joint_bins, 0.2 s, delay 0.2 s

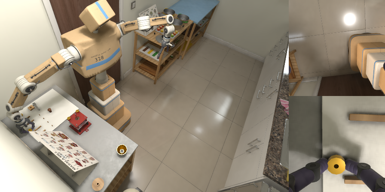R joints -24 83 -79 51 15 31 1, -30 -732 26, 0 0 -100, -8 100 0, 20, tips 0 -19 146, 0 17 146. L joints 126 -12 104 91 84 34 -76, 385 414 402, 0 0 -100, 0 -100 0, 126, tips 0 75 146, 0 -74 147. Torso joints 642. Base. Camera 933 -660 1305, -32 52 -79, 77 63 10

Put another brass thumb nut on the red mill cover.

127 133 127 135 130 126 127 9 128 128 128 128 128 128 128 128 128 128 128 128 128 255 128 128 128 128 128 128 128 128 128 128
